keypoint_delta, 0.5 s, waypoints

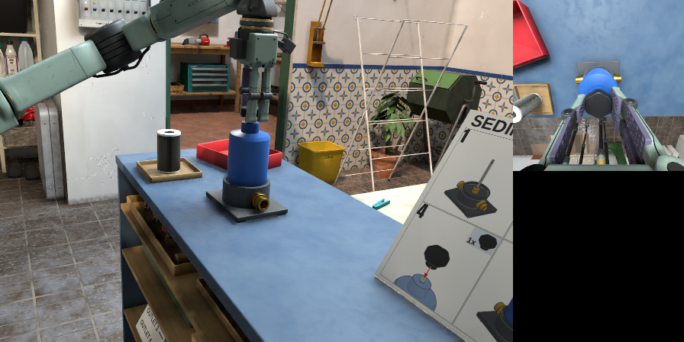R 0 166 878, 0 100 0, 47 0 -88, 39. Base. Camera 371, 2 32 95, 100 -7 0

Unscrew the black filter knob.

R500499500478500448521500552 B500500500
